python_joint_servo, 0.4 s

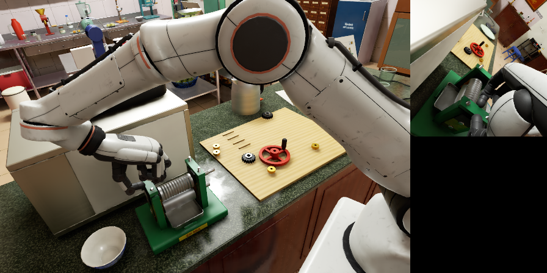R joints -29 41 74 -64 125 96, 569 186 164, -14 0 -99, -34 -94 5, 7, tips 24 45 155, 26 82 156, 9 63 90, -15 60 80, -31 59 72. Torso joints 507. Base. Camera 124 412 626, 58 -59 -56, -75 -66 -9
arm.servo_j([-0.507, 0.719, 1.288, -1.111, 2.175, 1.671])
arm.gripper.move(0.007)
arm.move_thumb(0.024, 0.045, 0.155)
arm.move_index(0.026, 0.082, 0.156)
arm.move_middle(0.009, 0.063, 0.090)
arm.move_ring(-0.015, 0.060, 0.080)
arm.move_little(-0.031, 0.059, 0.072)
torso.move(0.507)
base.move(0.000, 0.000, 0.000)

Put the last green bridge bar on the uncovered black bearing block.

arm.servo_j([-0.507, 0.724, 1.301, -1.091, 2.139, 1.703])
arm.gripper.move(0.000)
arm.move_thumb(0.026, 0.055, 0.151)
arm.move_index(0.028, 0.074, 0.151)
arm.move_middle(0.009, 0.064, 0.089)
arm.move_little(-0.030, 0.059, 0.072)
